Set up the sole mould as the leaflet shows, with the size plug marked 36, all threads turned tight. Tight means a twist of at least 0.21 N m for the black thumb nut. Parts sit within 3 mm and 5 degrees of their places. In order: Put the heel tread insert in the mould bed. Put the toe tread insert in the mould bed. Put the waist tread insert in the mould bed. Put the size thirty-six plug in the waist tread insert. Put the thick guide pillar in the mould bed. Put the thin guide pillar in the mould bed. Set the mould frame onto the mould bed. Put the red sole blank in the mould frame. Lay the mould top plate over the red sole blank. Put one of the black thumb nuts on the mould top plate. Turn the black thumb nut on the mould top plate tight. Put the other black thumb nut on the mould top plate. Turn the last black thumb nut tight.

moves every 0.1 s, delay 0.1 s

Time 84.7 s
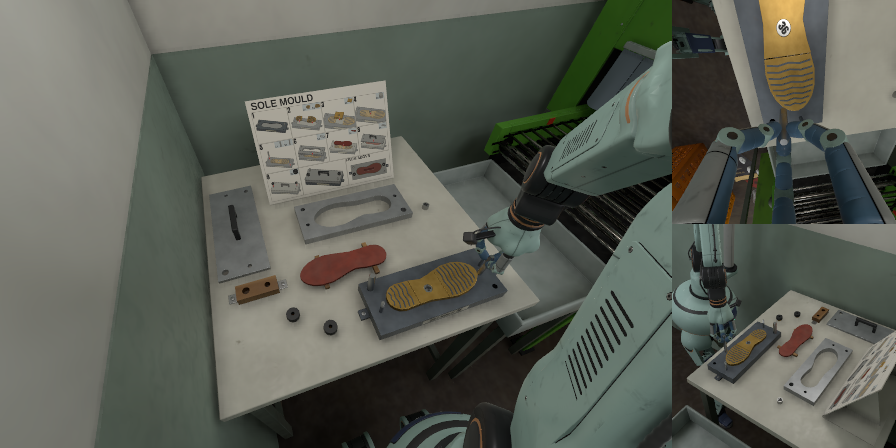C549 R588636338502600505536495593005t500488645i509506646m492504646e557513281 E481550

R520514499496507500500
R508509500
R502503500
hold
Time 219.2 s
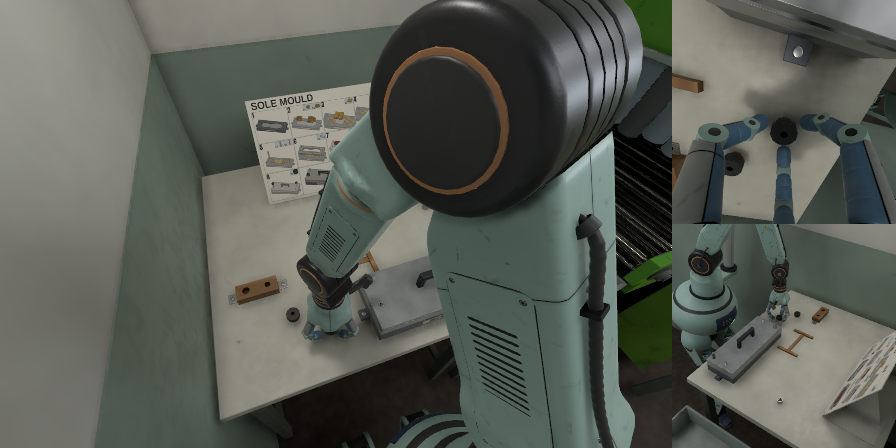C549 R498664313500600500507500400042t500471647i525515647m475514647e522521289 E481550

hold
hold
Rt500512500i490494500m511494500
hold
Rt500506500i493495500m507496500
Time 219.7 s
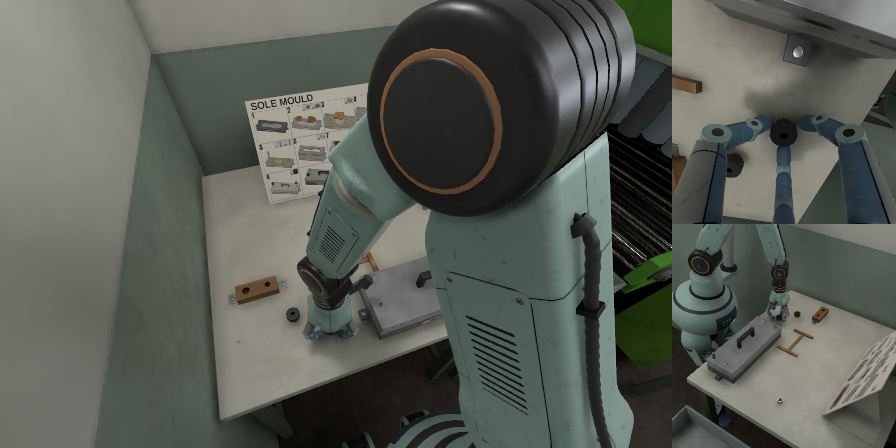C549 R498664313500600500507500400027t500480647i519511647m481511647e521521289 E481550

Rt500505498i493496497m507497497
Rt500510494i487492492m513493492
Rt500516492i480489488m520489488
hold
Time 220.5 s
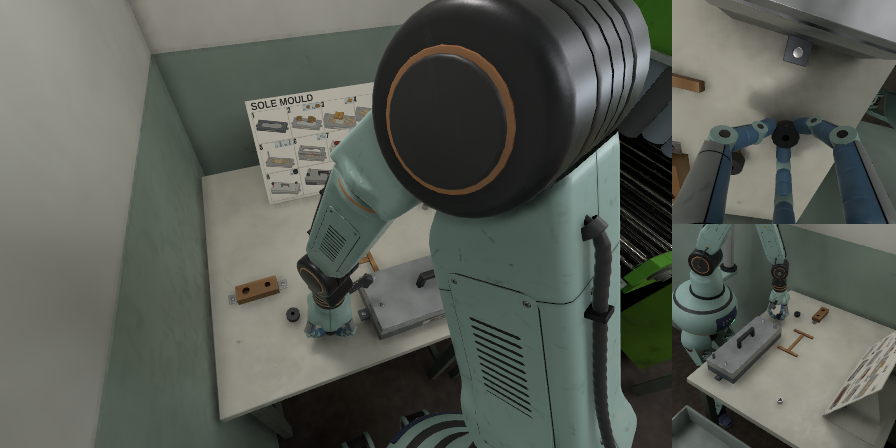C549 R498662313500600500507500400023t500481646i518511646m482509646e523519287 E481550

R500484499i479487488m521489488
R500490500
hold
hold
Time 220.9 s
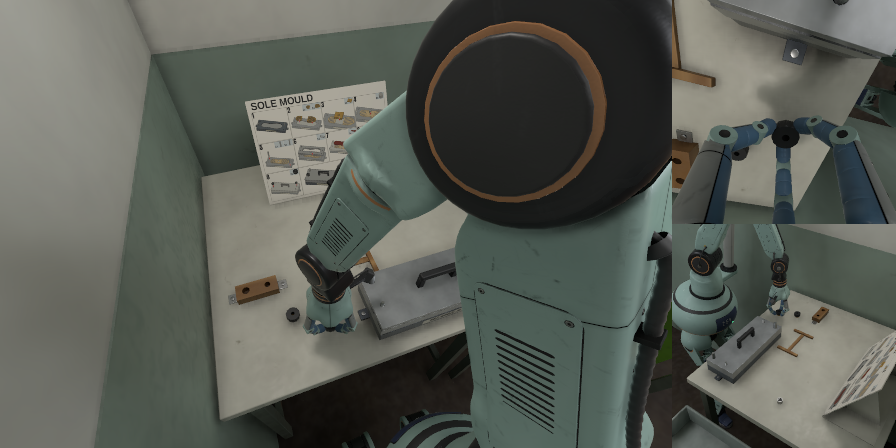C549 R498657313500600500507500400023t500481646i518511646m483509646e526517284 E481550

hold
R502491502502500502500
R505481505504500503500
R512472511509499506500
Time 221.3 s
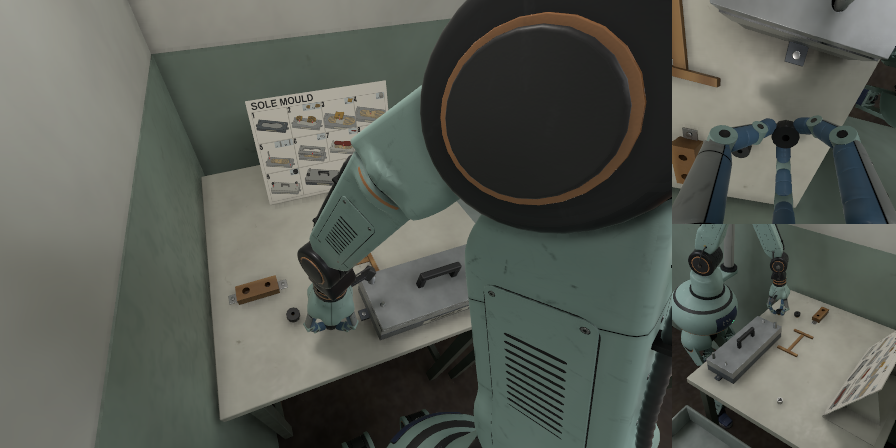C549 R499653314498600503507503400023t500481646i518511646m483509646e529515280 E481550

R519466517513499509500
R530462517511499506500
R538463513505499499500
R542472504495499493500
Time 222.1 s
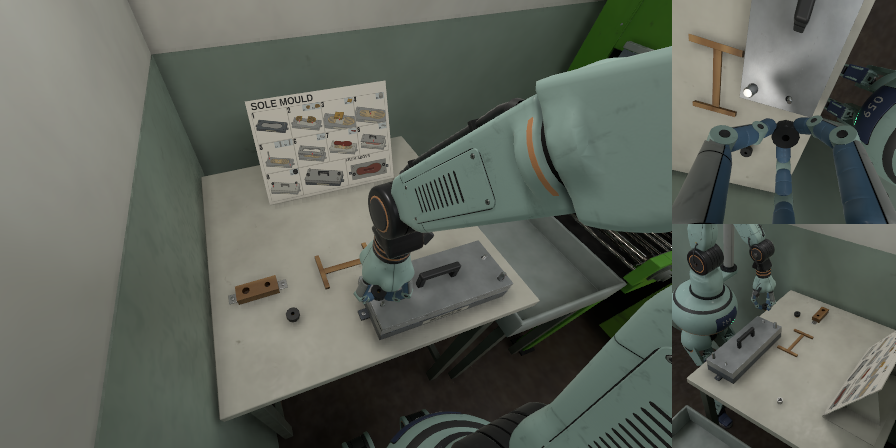C549 R522636319499600501509502400023t500481646i518511646m483509646e544508264 E481550

R502503499499500498500
hold
R500500500m521490488
hold
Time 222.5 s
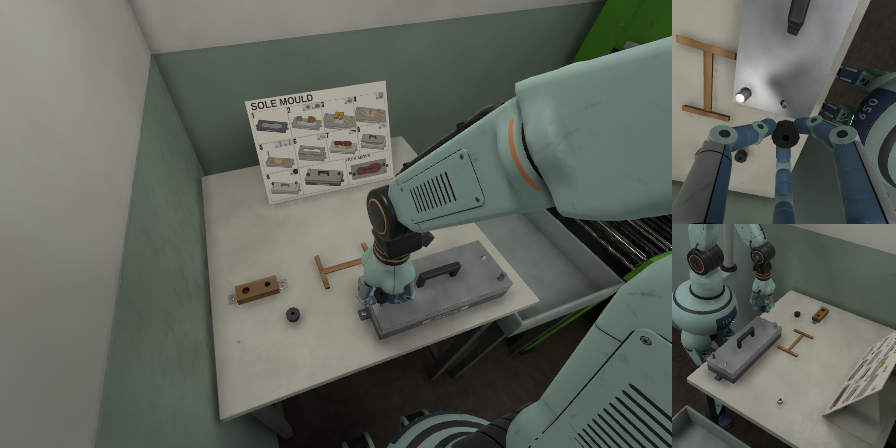C549 R523637319501600501509501400023t500481646i518511646m483509646e544508265 E481550

hold
hold
R503508503
R506516506499500499500
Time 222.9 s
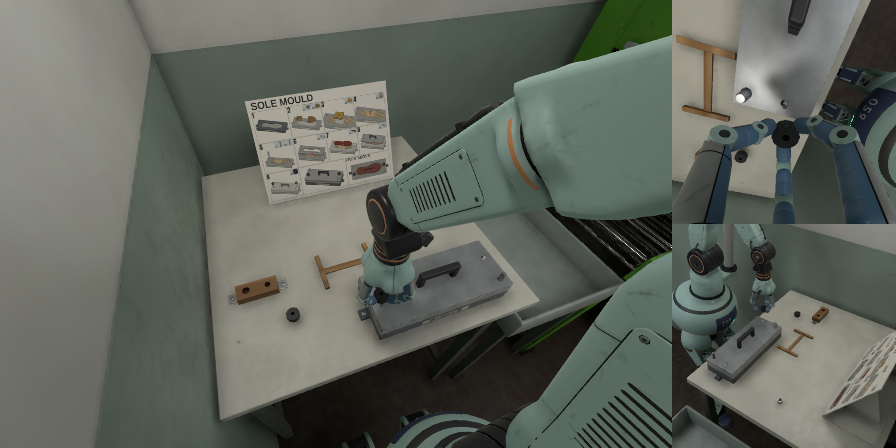C549 R523638320501600501510501400023t500481646i518511646m483510646e543508267 E481550

R506520506
R504518505
R502513502
R501508500
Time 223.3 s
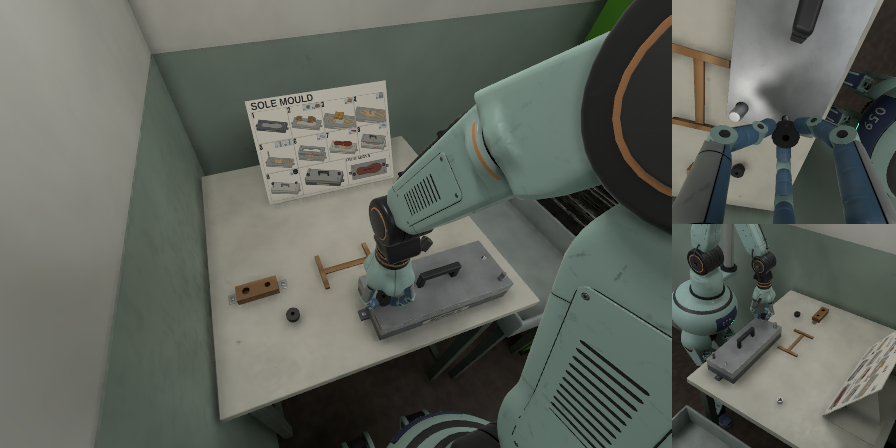C549 R525646321502600499509499400023t500481646i518511646m483510646e541511275 E481550

R501505500
R501507500
R500508500
R500508499
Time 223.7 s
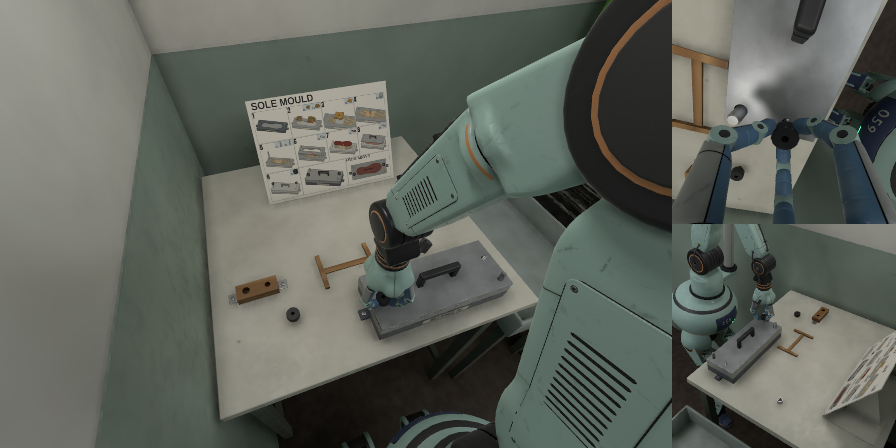C549 R525646322502600500509500400023t500481646i517510645m482509645e540511276 E481550

R501508499
hold
hold
R501504500
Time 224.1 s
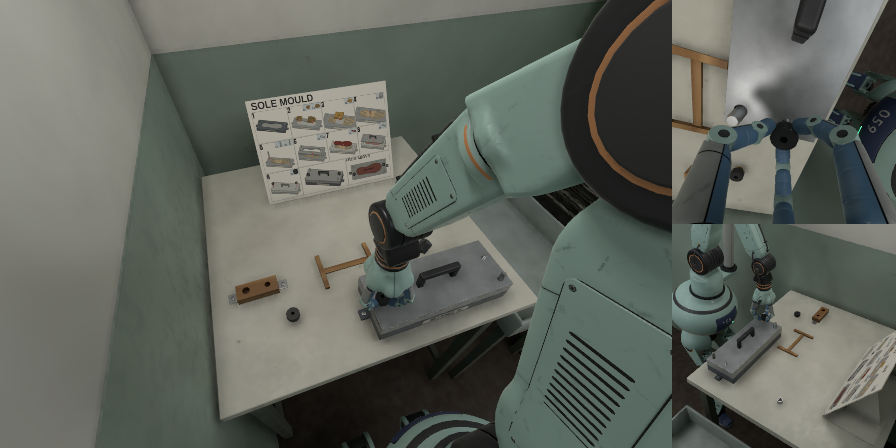C549 R525647322502600500509500400023t500481646i517509645m482509645e540511276 E481550

R501501500
R500499499
R500497499
hold
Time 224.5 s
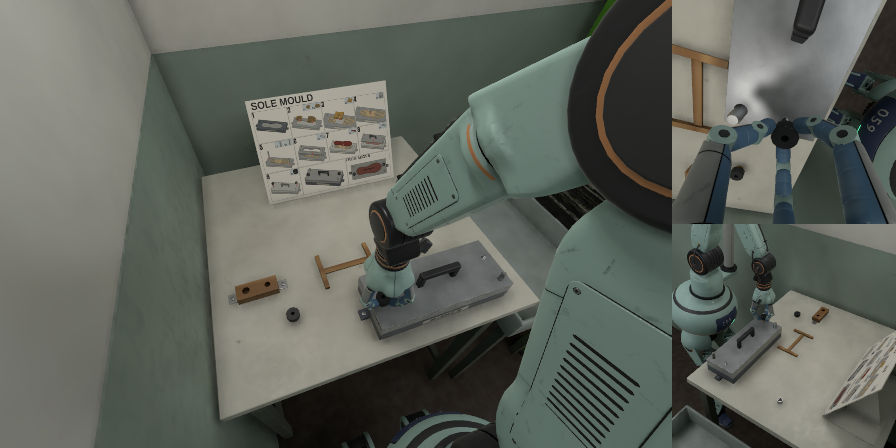C549 R525646321502600500509499400023t500481646i518510646m483509645e540511275 E481550

Ri478488487m520489489
hold
hold
R501500499502500501500
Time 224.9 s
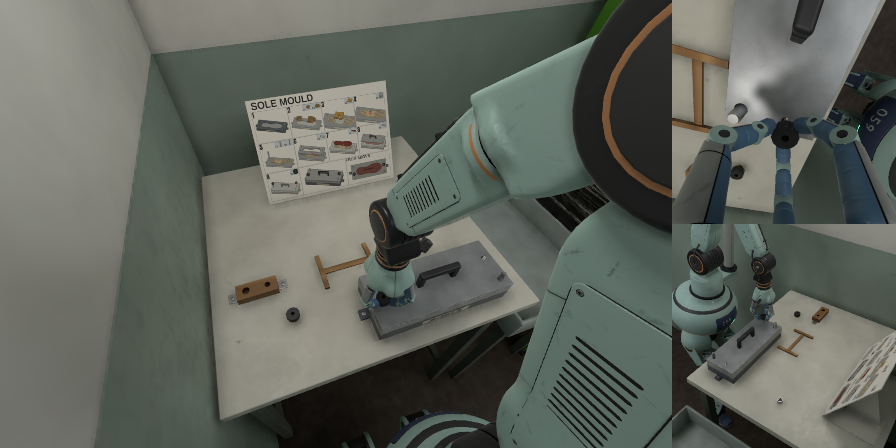C549 R525646321502600500509500400023t500481646i518510646m482509645e541511275 E481550

R502501498504500502500
R501502499503500502500
R500504500
R500505500
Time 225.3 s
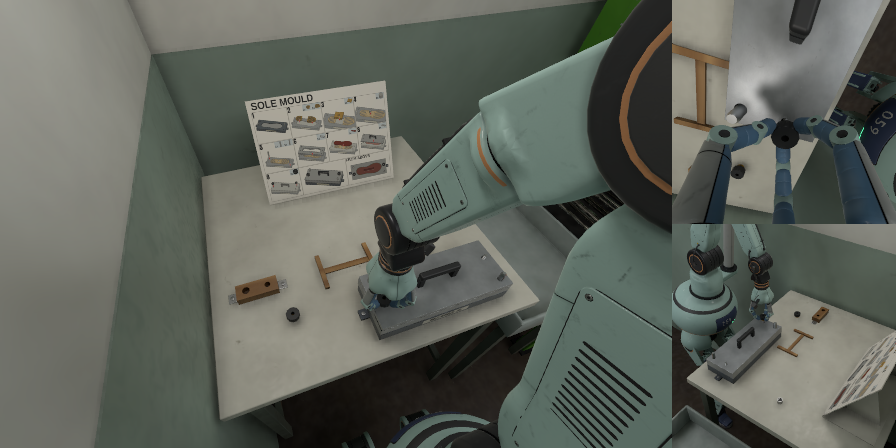C549 R526646321500600503509503400023t500481646i518510646m482509645e541510274 E481550

R500505500
R500505500
R500504500
hold
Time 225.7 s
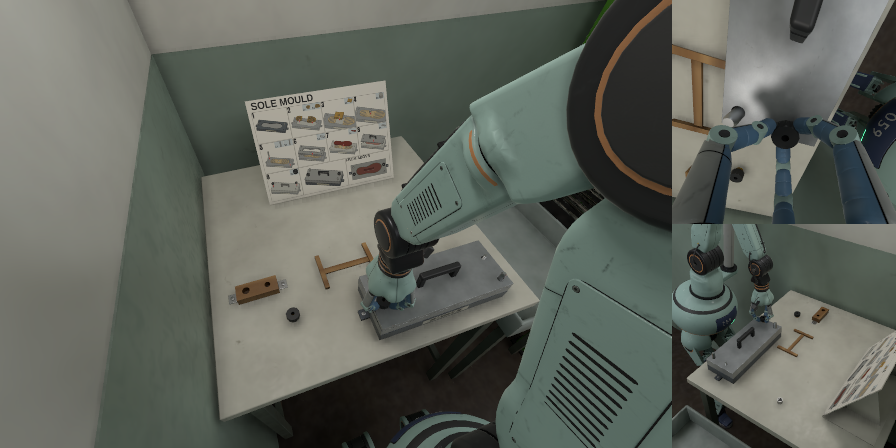C549 R526648321500600503509503401023t500481646i518510646m482509645e540511276 E481550

hold
R500501500500506500500
R500501500500516500500
R500502500500532500500
R501502500500547501500
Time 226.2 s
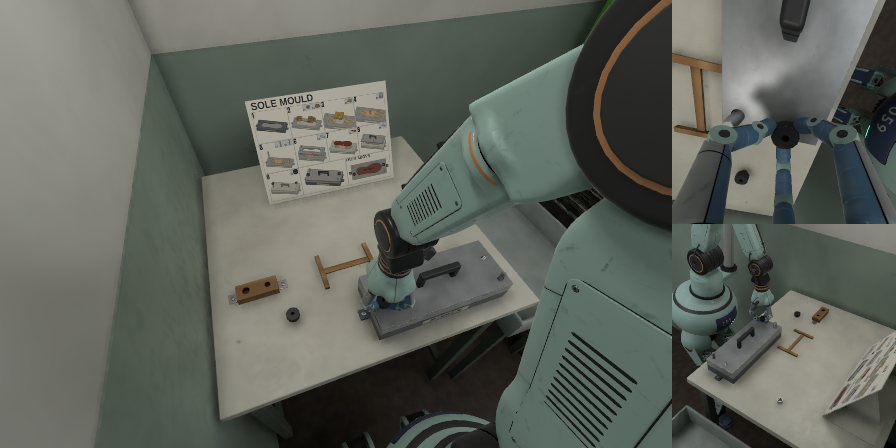C549 R526648321500600504493504400023t500481646i518510646m483509645e540511276 E481550

R501501499500554501500
R501501499500555500500
R501502499499555500500
R501502499499555500500
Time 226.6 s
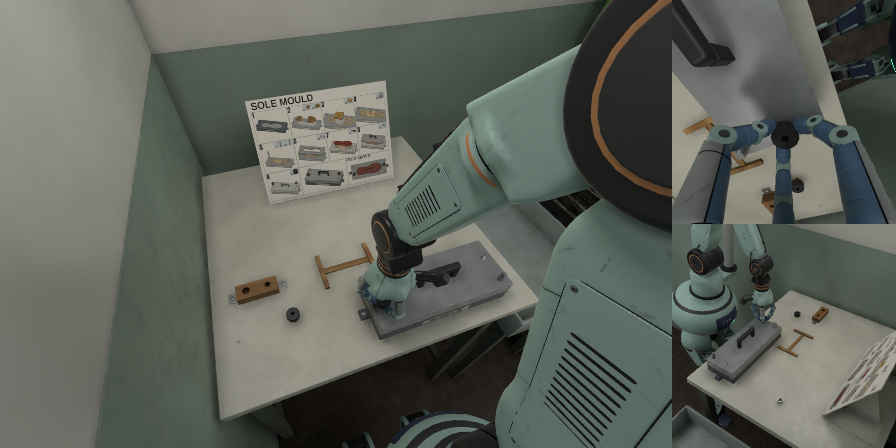C549 R526648321503600503424504435023t500481646i518510646m483509645e540511276 E481550

R501501499500555500500
R500502499500556500500
R500502498500555501500t500515493i478487486
R500501498500555501500
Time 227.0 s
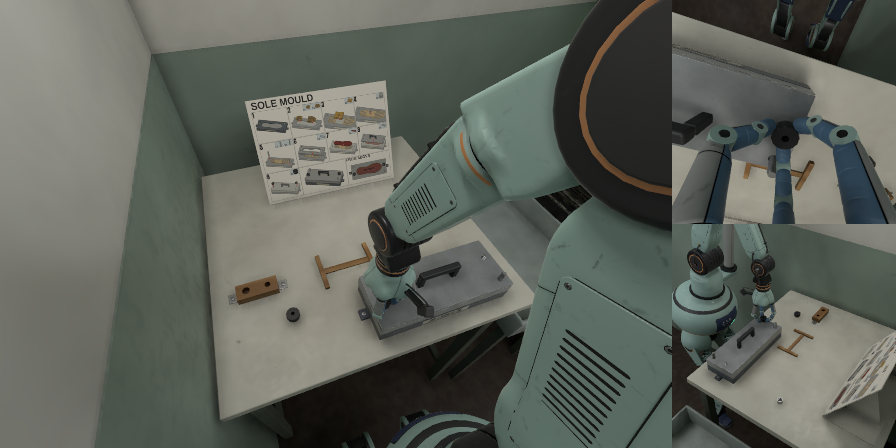C549 R526648321504600500401504510023t500481646i518510646m482509645e540512277 E481550

R500502498499556501500
R500502498499555501500
R500501498499555500500
R499502498499555500500
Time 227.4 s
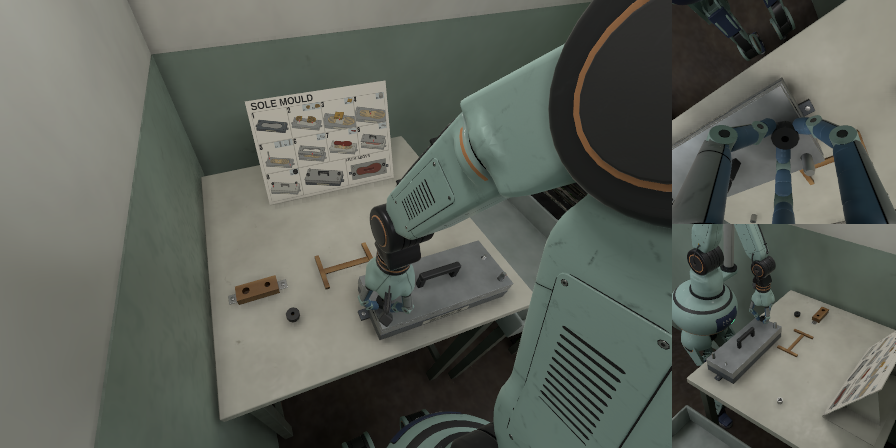C549 R526648320502600498440503580023t500481646i518510646m482509646e540512278 E481550

R499502499500556501500
R499501499500555501500
R499502499500555501500
R499502499500555501500
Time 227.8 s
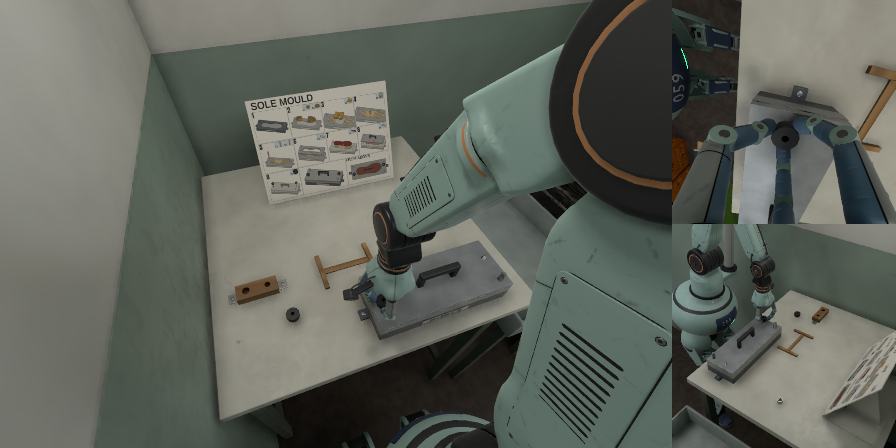C549 R526649320500600497518503598023t500481646i518510646m482509646e540512278 E481550

R499501499500555501500
R499502499499556500500
R499502499499555500500
R499502500500555501500
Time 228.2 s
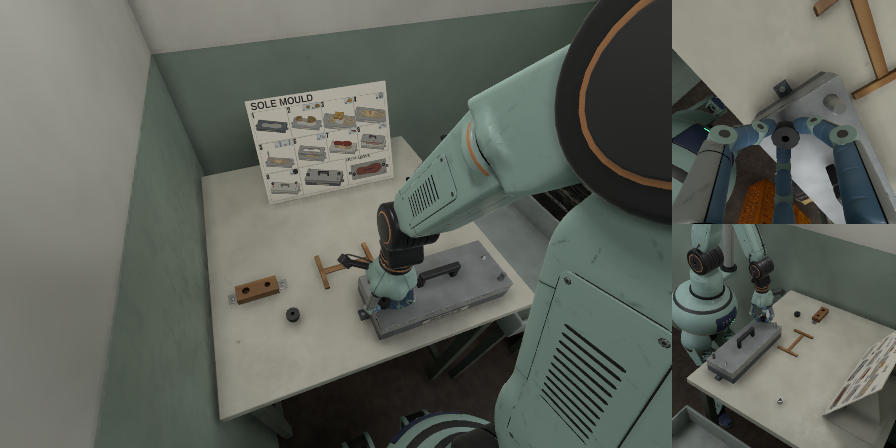C549 R526649320498600498584503554023t500481646i518510646m483510645e540512278 E481550

R499502500501555501500
R499501500500555500500
R499502500500555500500
R499502500500555501500
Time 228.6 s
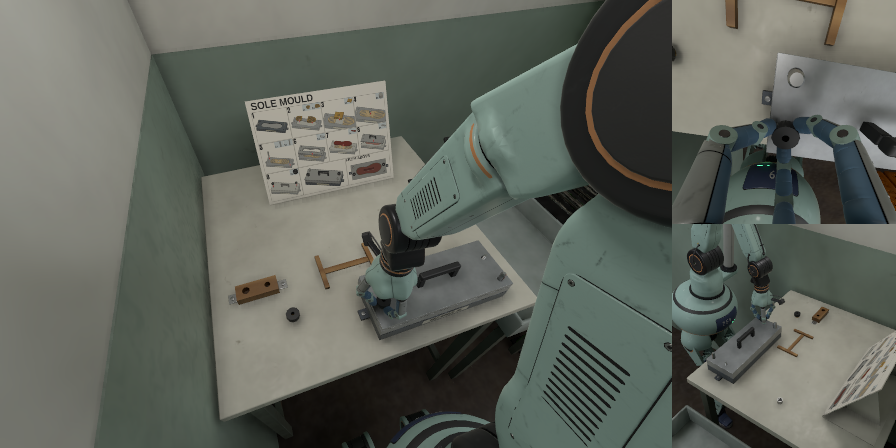C549 R525649321497600500597503476023t500481646i518510646m483510645e540511277 E481550

R500501500500555501500
R500502501500552500500
R500502500500532500500i476489485
R500501500500512500500
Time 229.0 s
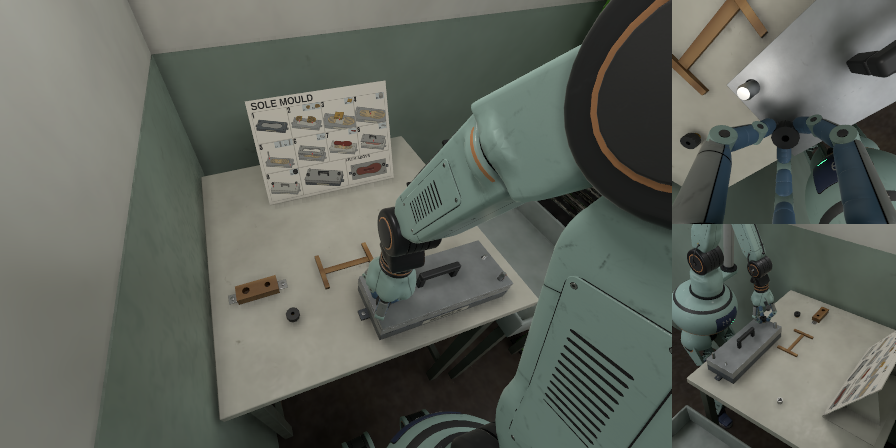C549 R526649321498600503555503416023t500481646i518509646m483510645e541511276 E481550

hold
hold
R500501499498498499500t500511495i482491490m515491492
R501501499497497498500t500504499i494497498m505497498
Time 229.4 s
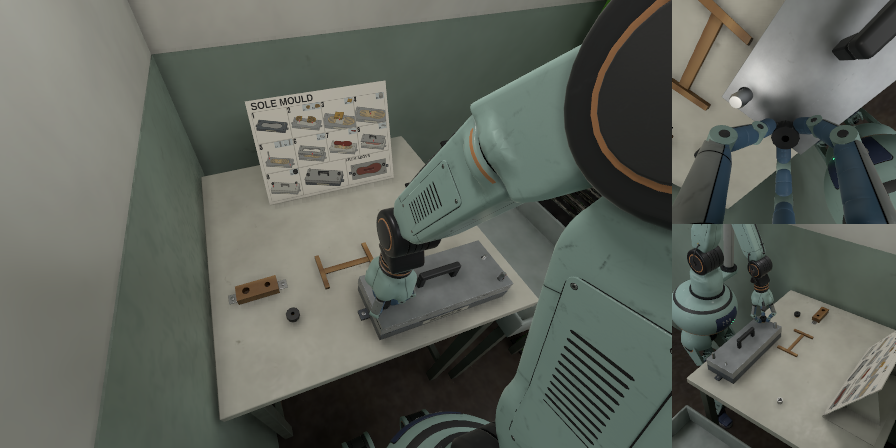C549 R526649321498600503551503414023t500481646i518510646m483509645e540511277 E481550

R500501499498497498500t500499500i501501500m499501500
R500501499499494499500t500497500i503502500m498502500
R500501499500476500500t500496500i504502500m496503500
R500500499500456500500t500491500i507504500m493506501
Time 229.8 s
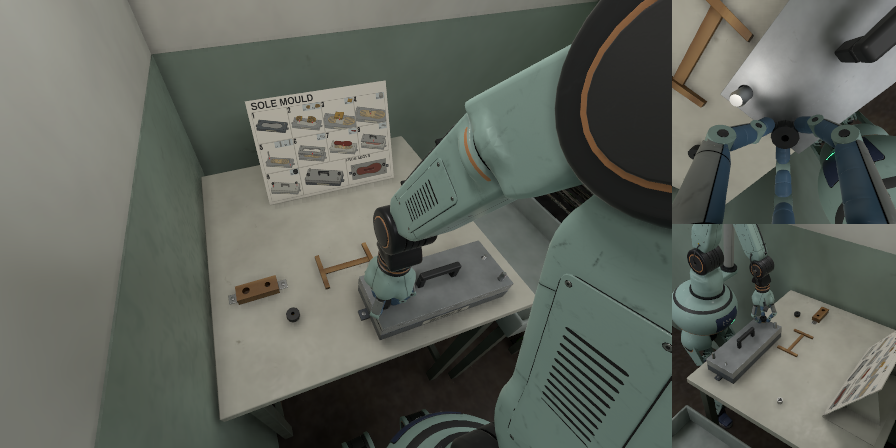C549 R526649321500600500559500420028t500478646i520511646m481510645e540512277 E481550

R500500499500447499500i505503501m494504501
R500500500500445499500t500495500
R500500500500444500500
R500500500500445500500m499501500
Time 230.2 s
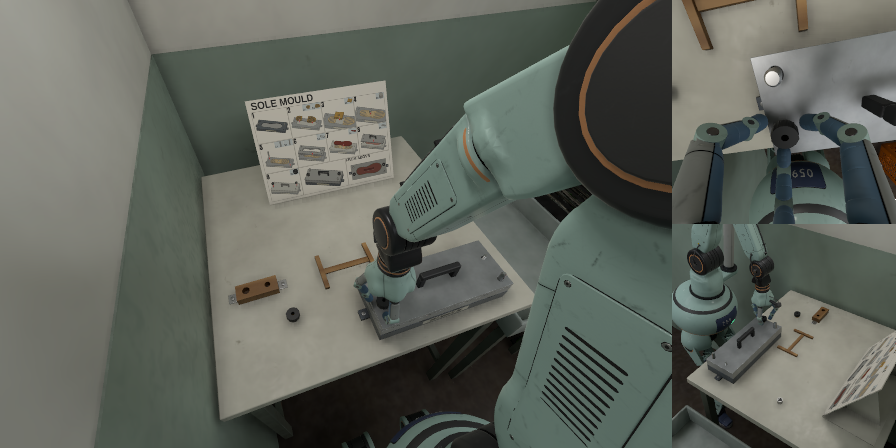C549 R526649321500600500599500485043t500470646i526514647m475514646e540511277 E481550

R500500500500444500500
R500500500500445500500
R500500500500445500500
R500500500500445499500
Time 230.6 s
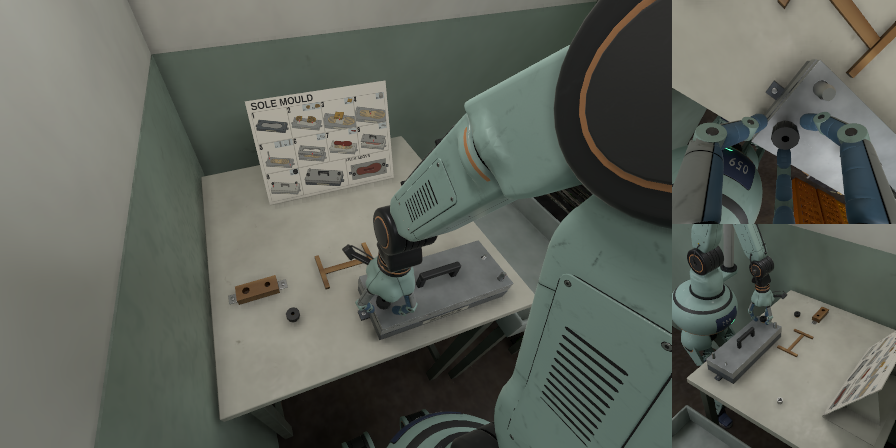C549 R526649320500600500577500563043t500470646i526515647m474515646e540511277 E481550

R500500500500444499500
R500500500500444500500
R500500500500444500500
R500500500500444500500
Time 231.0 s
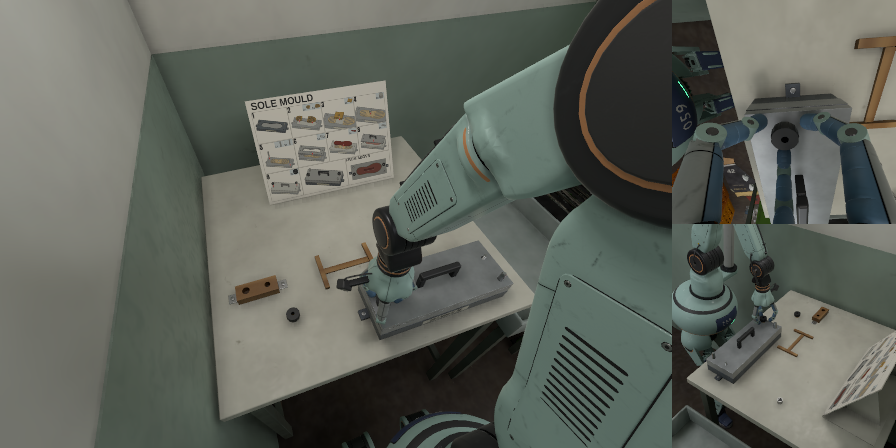C549 R526649320500600500505500600043t500470646i526515647m474515646e540511277 E481550

R500500500500445500500
R500500500500445499500
R500500500500445499500
R500500500500444500500
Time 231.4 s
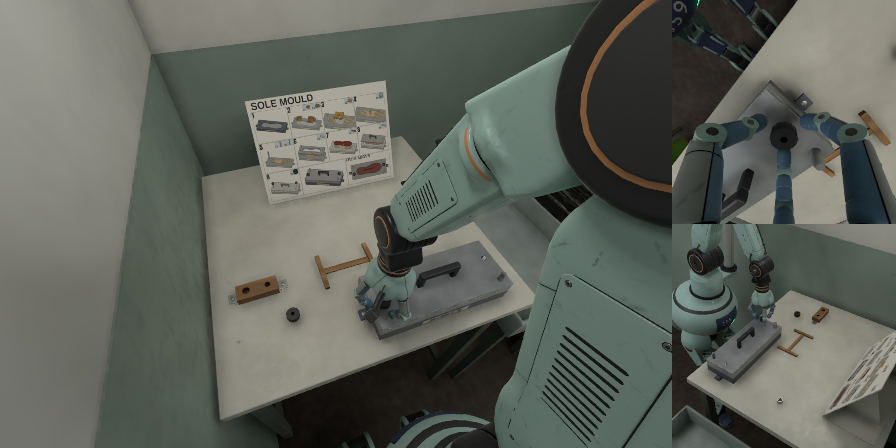C549 R526649320500600500429500570043t500470646i526515647m474515646e540511277 E481550

R500500500500444500500
R500500500500444500500
R500500500500445499500
R500500500501445499500
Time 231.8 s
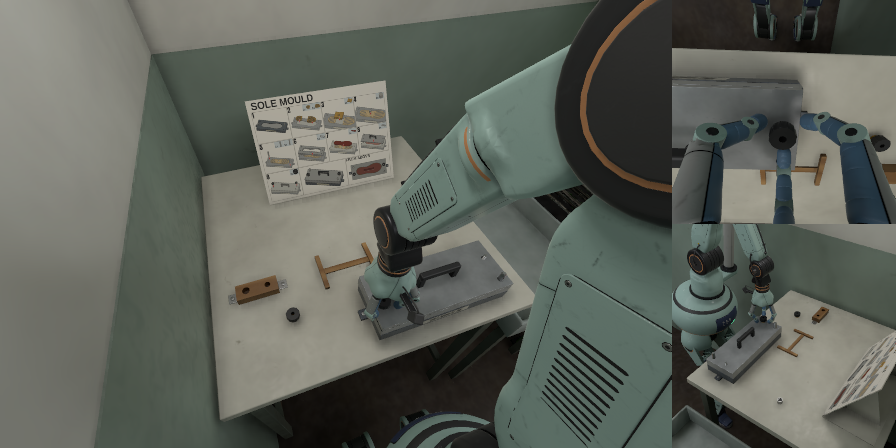C549 R526649320500600500400500495043t500470646i526515647m474515646e540512277 E481550

R500500500500444500500
R500500500500445500500
R500500501500445500500
R500500500500445499500
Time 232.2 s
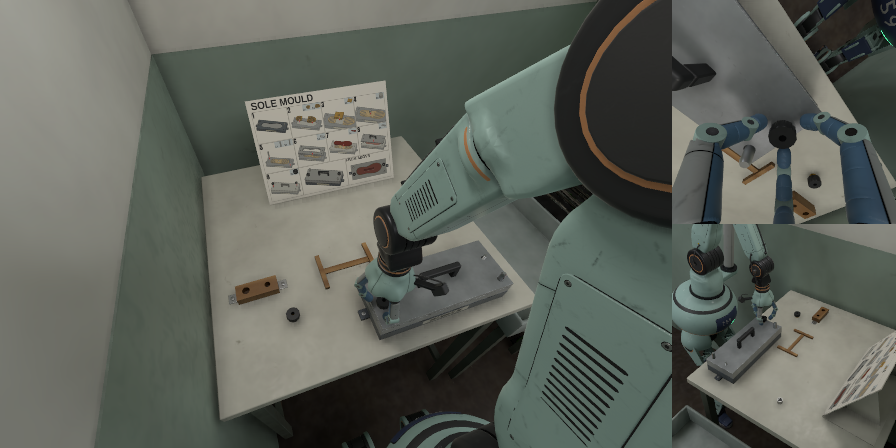C549 R526649321500600500436500423043t500470646i526515647m474515646e540512277 E481550

R500500500501444499500
R500500500500448500500
R501500500500467500500
hold
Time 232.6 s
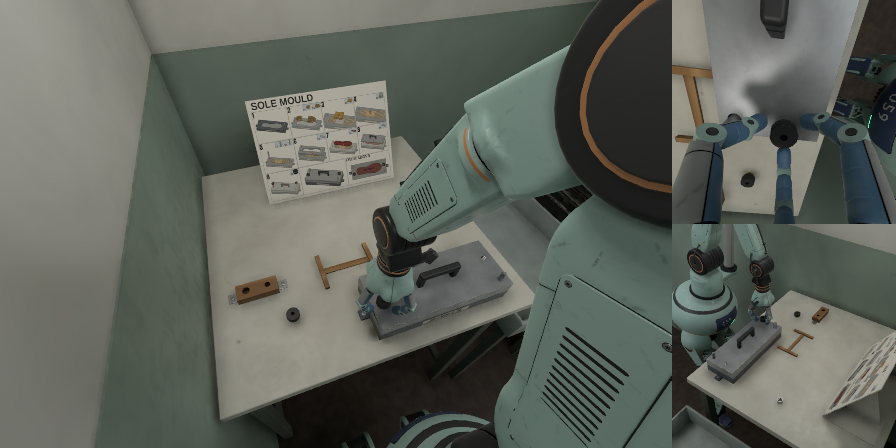C549 R526649321500600500508500400043t500470646i526515647m474515646e540512277 E481550

hold
R500500500500500500500
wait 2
R499498500500501500500t500506500i494497500m505497500
R499497500500502500500t500512500i489494500m510494500
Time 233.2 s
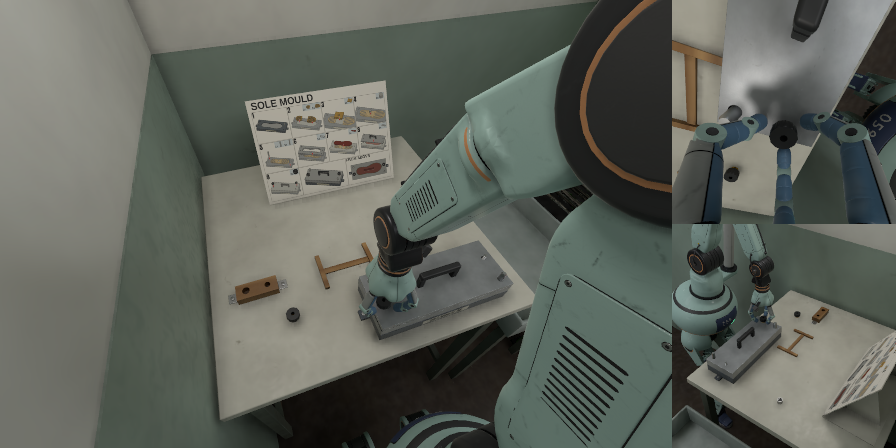C549 R526649321500600500513500401043t500470646i526514647m474515646e540511277 E481550

R500498500500503500500t500512500i489494500m510494500
R500499500500508500500t500505500i495497499m506497500
R500500500500526500500m501500500
R500501500500545501500t500511495i485492492m512492493
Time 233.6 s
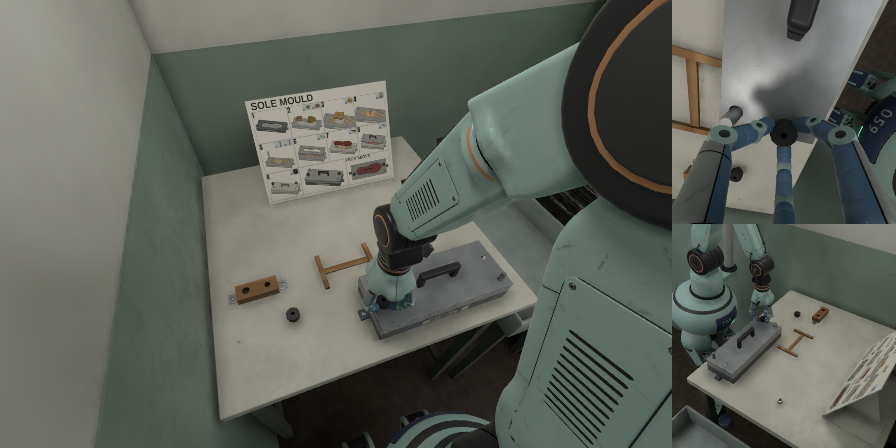C549 R526648321500600500501500400026t500479647i519511648m482511647e540511276 E481550

R500500499500554501500t500520490i474486484m523485485
R500500499500556500500t500527484i466482475m530481477
R500500500499556500500i468482476
R500499500499556501500i469481477
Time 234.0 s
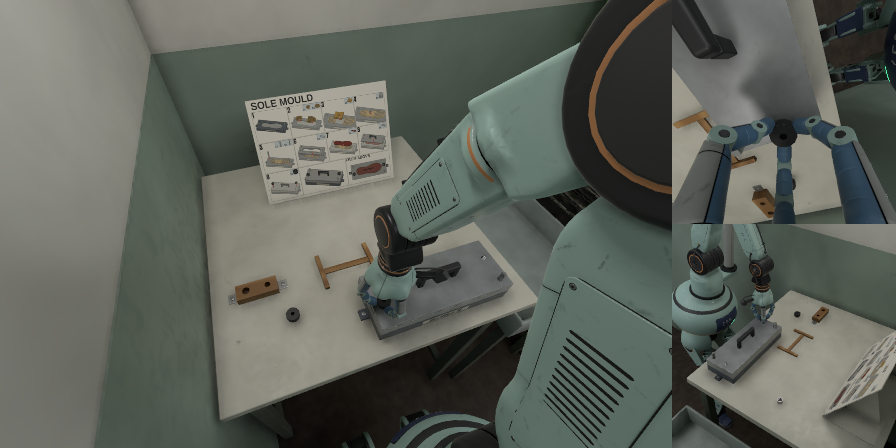C549 R526648321500600500429500429022t500480646i516510646m483510646e540511277 E481550

R500499500500556501500
R500499499500555500500
R500499499500556500500
R500499499500555500500
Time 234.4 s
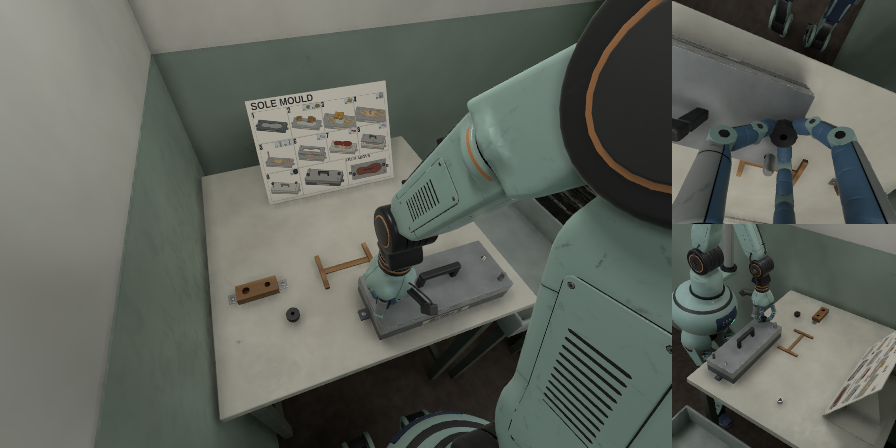C549 R526648321500600500400500495022t500481646i516510646m483510646e540511276 E481550

R500499499500555501500
R500499499500556501500
R500499499500556501500
R500499499500556501500
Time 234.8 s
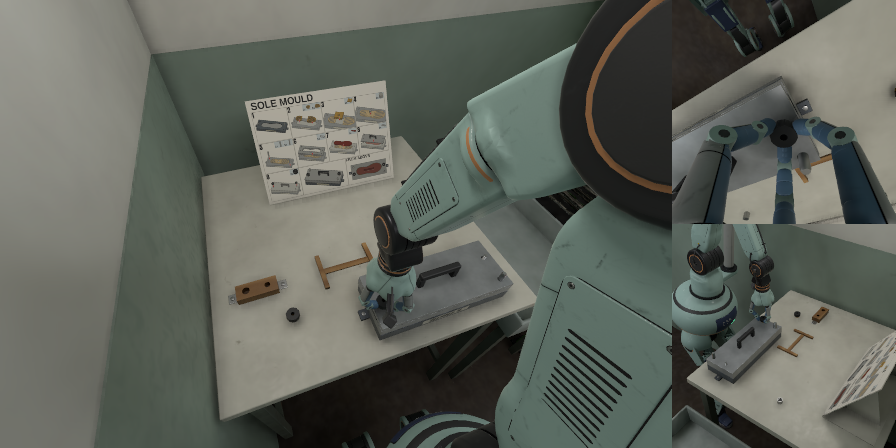C549 R526648321500600500437500577022t500481646i516511646m483510646e540511276 E481550

R500499499499555501500
R499499499499556500500
R499499499500556500500i470479477m529480478
R500499499500555501500
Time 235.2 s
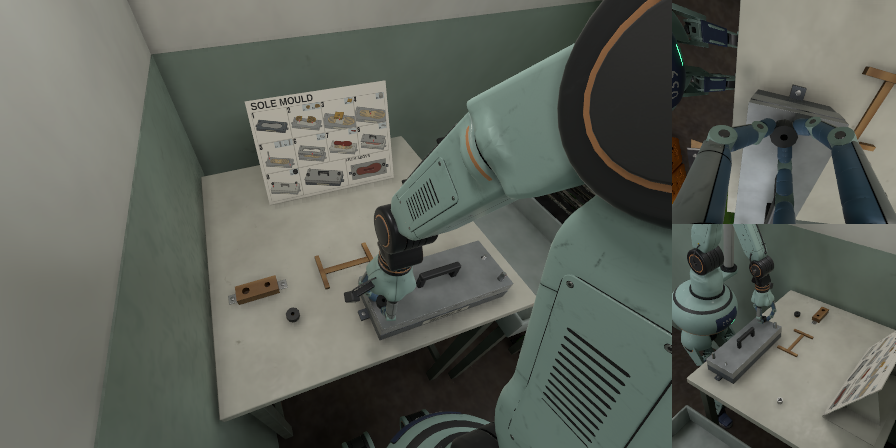C550 R526648321500600500515500599022t500481646i516511646m483511646e540511277 E481550

R500499499500555501500
R499499499500556500500
R499499499500556500500
R499499499500556501500
